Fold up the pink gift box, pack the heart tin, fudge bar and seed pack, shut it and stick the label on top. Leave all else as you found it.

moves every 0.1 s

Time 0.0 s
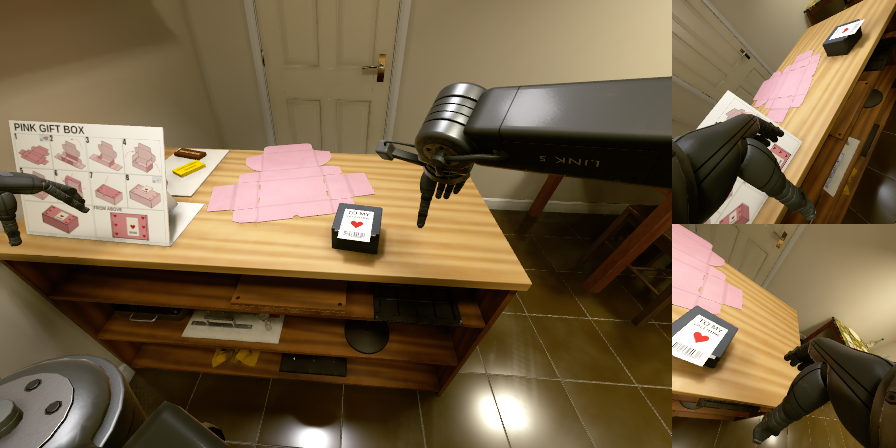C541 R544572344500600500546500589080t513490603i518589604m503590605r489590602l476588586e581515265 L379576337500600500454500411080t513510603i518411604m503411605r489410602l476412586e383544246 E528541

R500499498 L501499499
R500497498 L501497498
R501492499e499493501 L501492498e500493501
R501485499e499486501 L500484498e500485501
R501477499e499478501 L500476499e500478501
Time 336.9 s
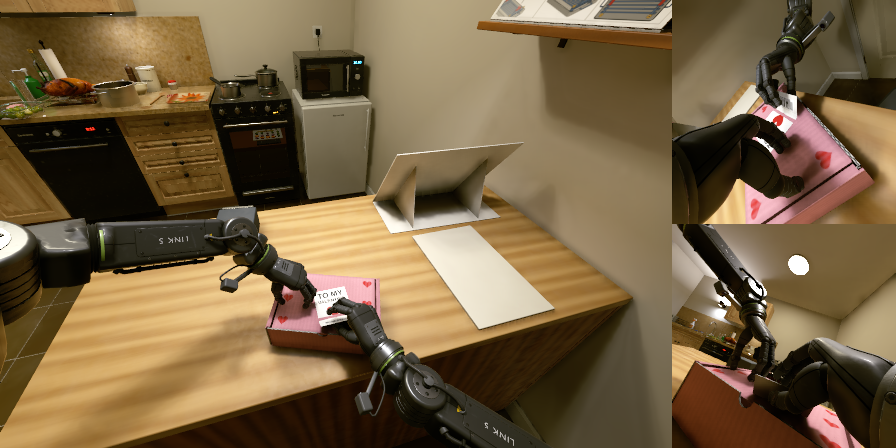C539 R502625325438556555485423562013t513525605i520551606m505550606r491534555l482533550e596620246 L479628337501600500400501506039t513487604i520435605m505435605r492466556l482468550e409554293 E496539

Rt500499500i499493500m500494500 Lm500494501
R500502498i499493499m500494499
R500502498t500505500i499497499m500498499 Lm500494502
R500502497t501513497i499495498m500496498r500500499l500500499
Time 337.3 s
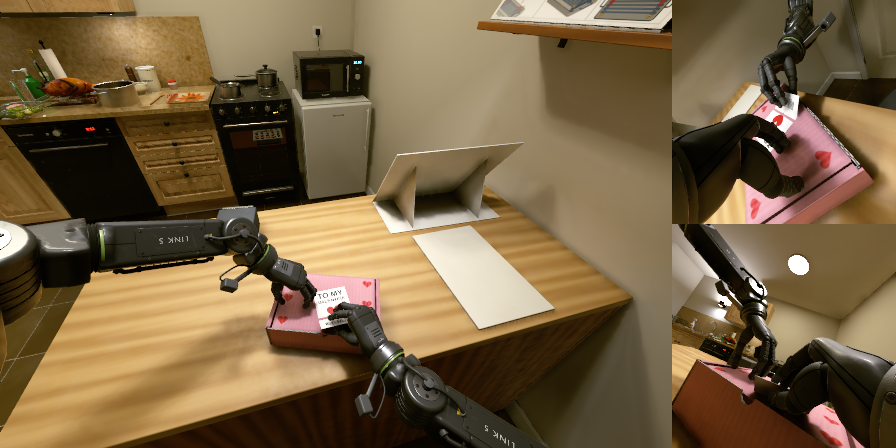C539 R502626325438556555485423562005t513525605i520543605m505544605r491534555l482533550e595620245 L479628337501600500400501506039t513487604i520435605m505434605r492466556l482468550e410554293 E496539

Rt500503500i500499500m500498500r500499500l500500501
Rt500506498i500499499m500498499r500499500l500499500
Rt501511496i499496498m499496498r500500498l500500499
Rt502518492i498492496m499493495 Lm501494502
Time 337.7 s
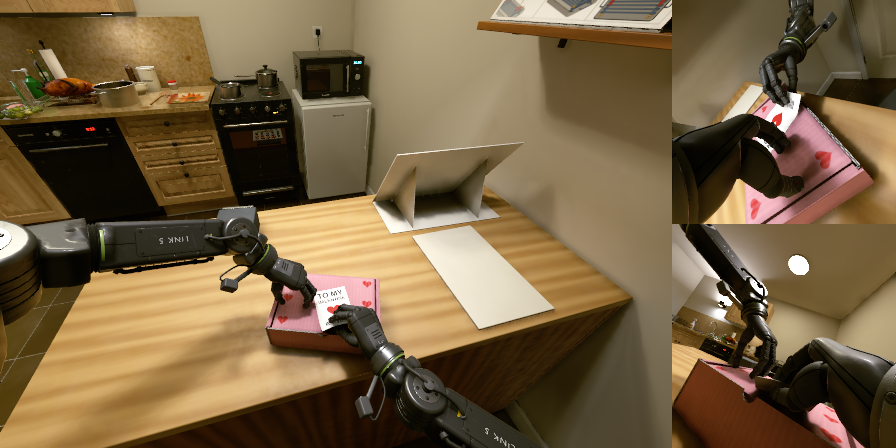C539 R502626324438556555485423562000t513530604i519541604m505542604r492533555l482533550e595620245 L479628337501600500400501506039t513486604i520435605m505435605r492466556l482468550e409554293 E496539

Rt502518493l501500498
Rm499492496r500500498l501501498
Rr500500498
Ri498493497r500500498l500500498 Lt500501500
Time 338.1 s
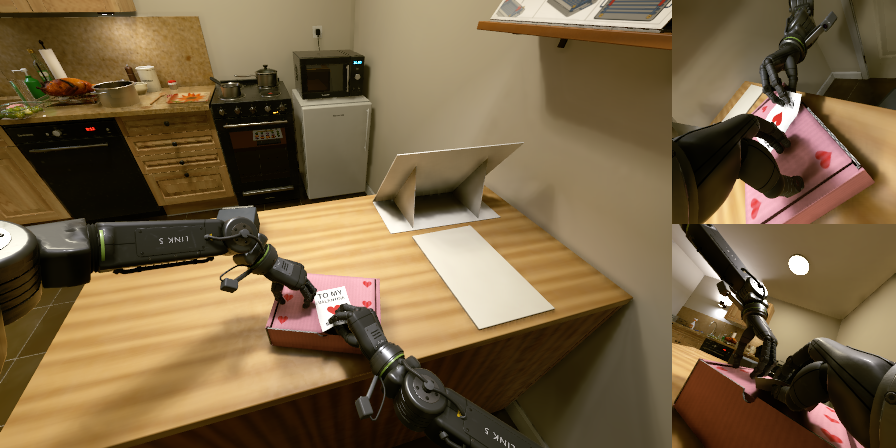C539 R502626324438556555485423562000t513532603i519540604m502541604r492534552l483534547e595620245 L479628337501600501400501506039t513486604i520435605m505435605r492466556l482468550e410554293 E496539

Rr500500498l500500498
Rm502492495r500500498
hold
R501499499t502516493r500501498l500501498
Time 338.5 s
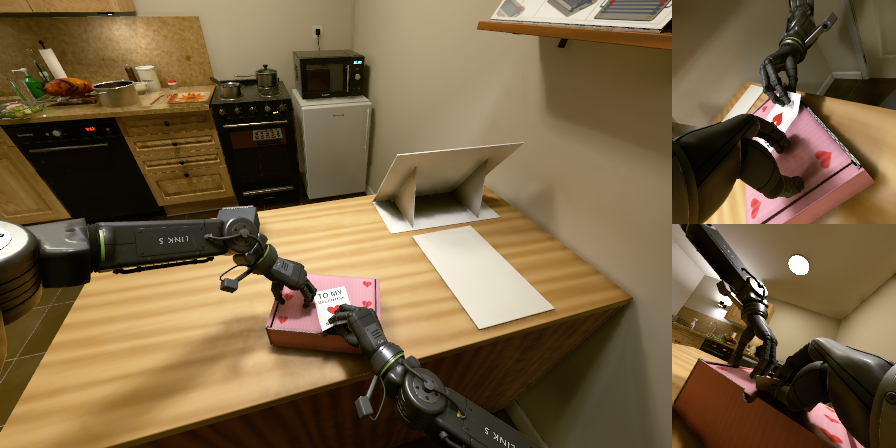C539 R502626324438556555485423562000t513532603i520540604m505541604r492534550l482534545e595620245 L479628337501600501400501506039t513487604i520435605m505435605r492466556l482468550e410554293 E496539

R500497499t501516493i497492496m500493496
R500495499
R500494500
R501494500r500501499l500501499 Lm500494502
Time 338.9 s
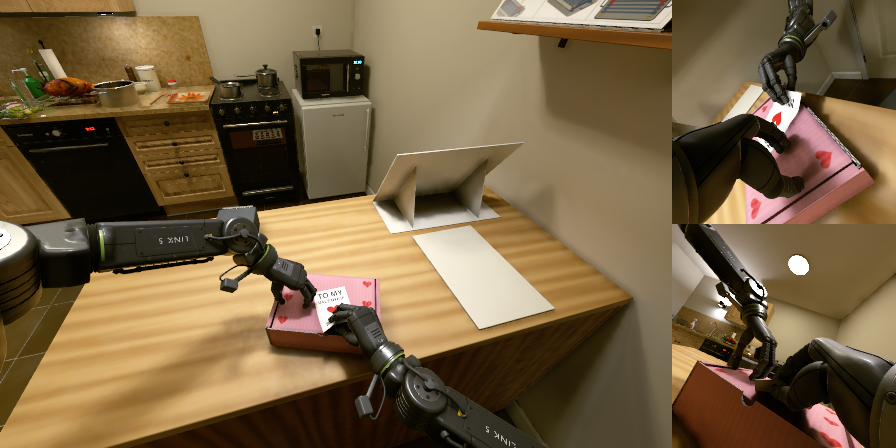C539 R502625324438556555485423562000t513532603i519540604m507541604r492535548l482535544e596620245 L479628337501600500400501506040t513487604i520435605m506435605r492466556l482468550e409554293 E496539

R501494500
Rt501510496i498495498m498496498r500501499
Rt501512496i498494498m498495498
Rt502514495i498493497m498494497
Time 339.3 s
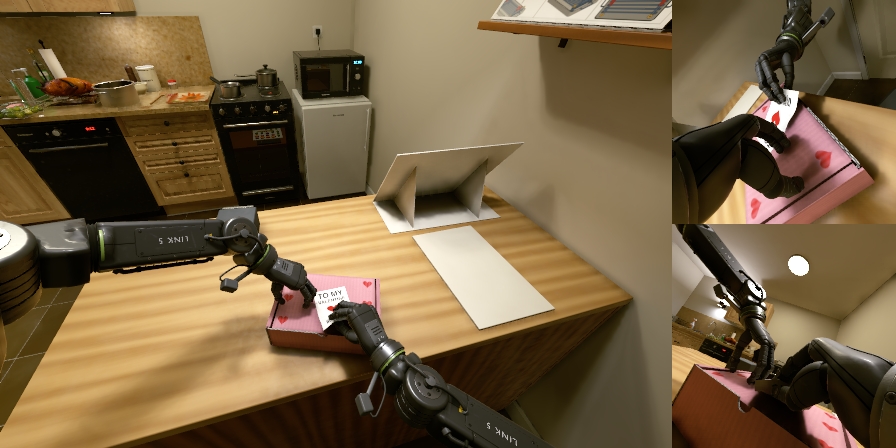C539 R502623325438556555485423562000t513532603i519540605m506541604r492536547l482535543e596619246 L479628337501600500400501506040t513487604i520435605m505434605r492466556l482468550e410554293 E496539

Rt502516494i498491496m499492496
Rt501510496i499494497m499495497
R500499499t502513495i498493497m498494497
R500495500t502515494m498493496
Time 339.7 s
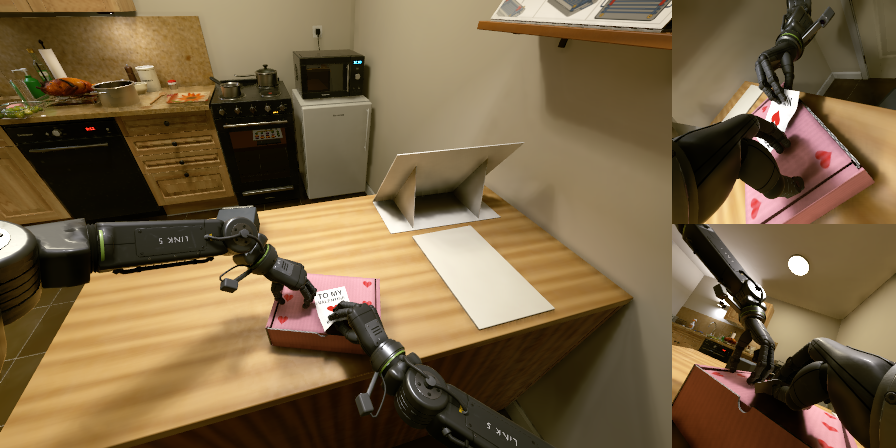C539 R502623325438556555485423562000t513532604i520540604m505541604r492536547l482535543e596619247 L479628337501600500400501506040t513487604i520435605m505434605r492466556l482468550e409554293 E496539

R500491501t502513495
R500488503t502511496i498494497m499494497
R500487503t502513495i498493497
R499485503t502511496i498494497m498495497
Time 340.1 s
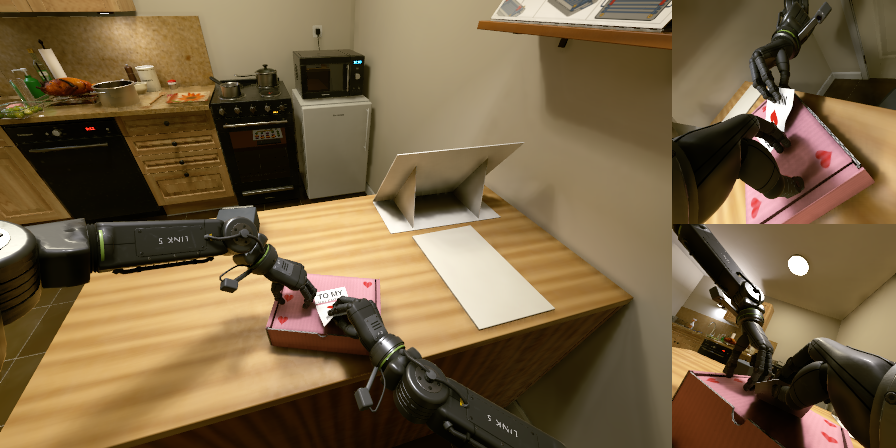C540 R502620326438557555485423562000t512532604i519540605m505541604r492536547l482535543e597618249 L479628337501600500400501506040t513487604i520435605m506434605r492466556l482468550e409554292 E496539

R500484503t503514494i498493496m499494496 Lm499495501
R500484503t503515494i498492496m499493496
R500484503t504517493 Lm499498501
R499489503t503512496i497493497m501494497 Lm499500501
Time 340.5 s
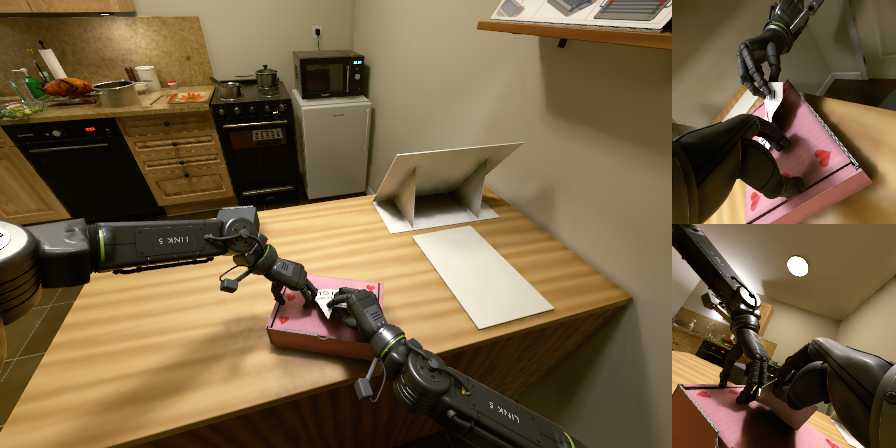C539 R501615327438556555485423562000t512534603i521539604m503540604r492536547l482535543e598616254 L479628337501600500400501507042t513487604i520435605m505431605r492466556l482468550e409554293 E496539

Rt503508497i497495497m502496497
Ri497494497 Lm499501501
Rt502508497m499496498 Lm499502501
hold
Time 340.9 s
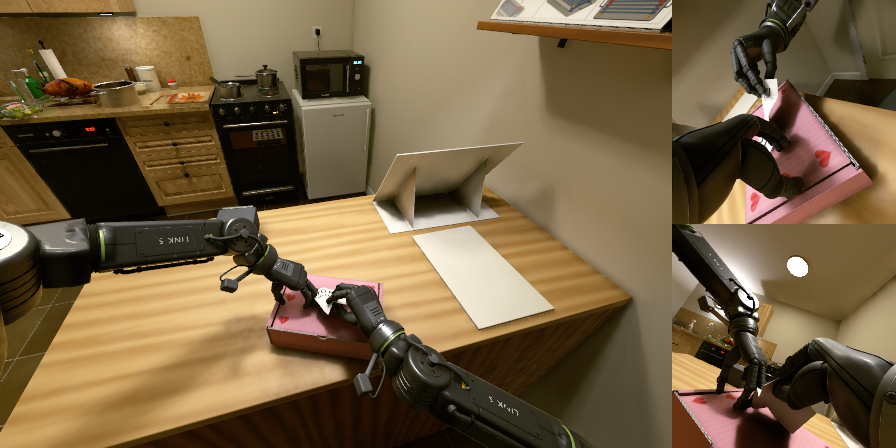C539 R501614328438556555485423562000t513534603i520539604m505540604r492536547l482535543e598616255 L479628337501600500400501507042t513487604i520435605m505431605r492466556l482468550e409554293 E496539

R500499501 Lm499503501
R498494507498503499500 Lm499503501
R495489514495506499500 Lm499504501
R492486519493508499500
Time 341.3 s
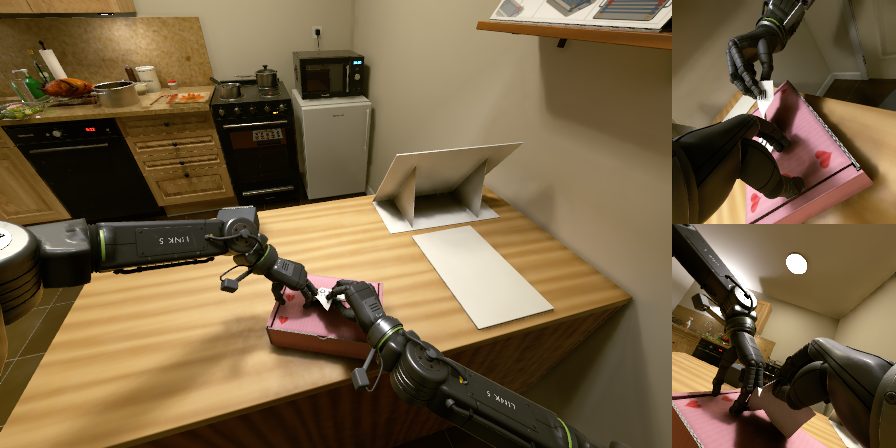C539 R500612330440558555487425564000t513533603i520539604m504540604r492536547l482535543e597615259 L479628337501600500400501507041t513487604i520435605m505432606r492466556l482468550e409554293 E496539

R490485520493508499500 Lm499504500
R489486519493508498500t503510496i497493496m500495497e481497531 Lm499505500
R488487518492508498500t503513495i496491496m500494496e479497530
R487488517493507499500t504515494m500493496e477498527
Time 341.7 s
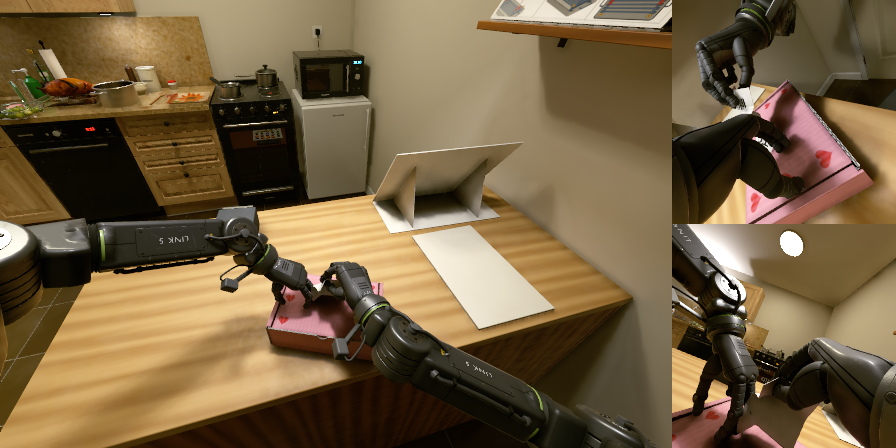C539 R497607337447564555492431572000t512533603i520539604m505540604r492536547l482535543e591614269 L479628337501600500400501507041t513487604i520435605m505433605r492466556l482468550e409554293 E496539

R486490515493506499500 Lm500505500
R490492510t504512495i498493496m498495497
R495493504t504513495m498495497 L498503499
R499494500 Lm500506500
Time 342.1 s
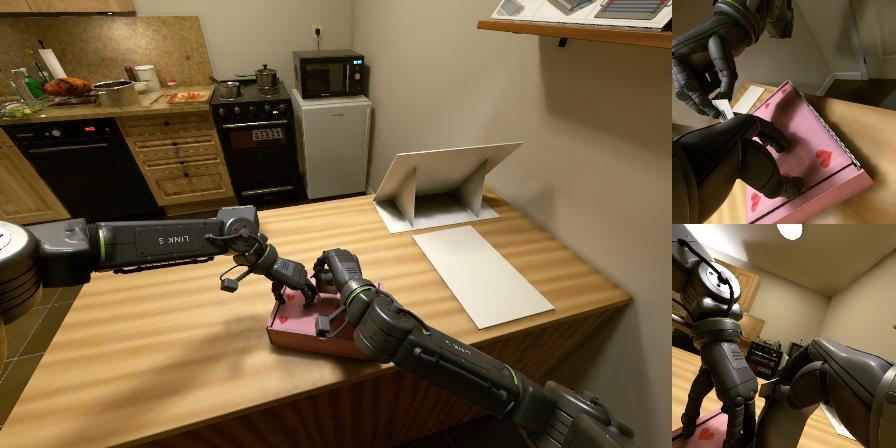C539 R494605341450568554495436577000t512533603i519539604m505541604r492536547l482535543e585614275 L480628337501600500400501507040t513487604i520435605m505433605r492466556l482468550e409554293 E496539

R500494499i497492496m500493496
R500495500t504513495
R499495500t504514494
Rm498494496
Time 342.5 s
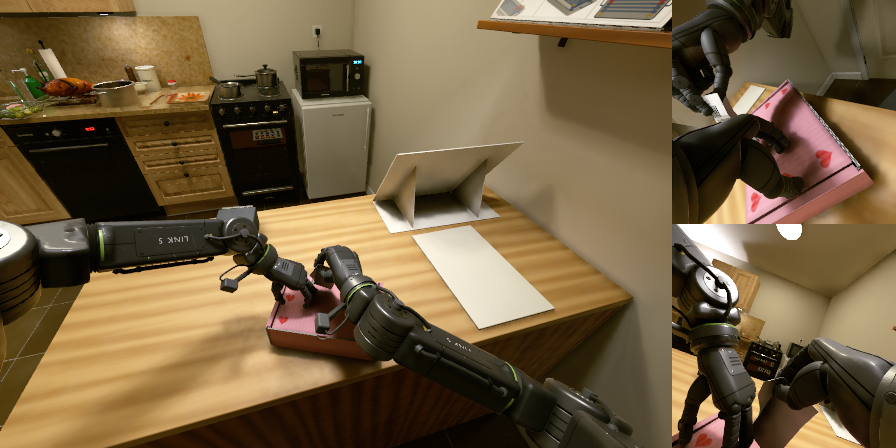C539 R494603341450568554495436576000t512533603i517540604m507540604r492536547l482535543e584613276 L479628337501600500400501507040t513487604i520435605m505434605r492466556l482468550e409554293 E496539

Rt504508497i500493497m498496498
Lm501505500
hold
hold
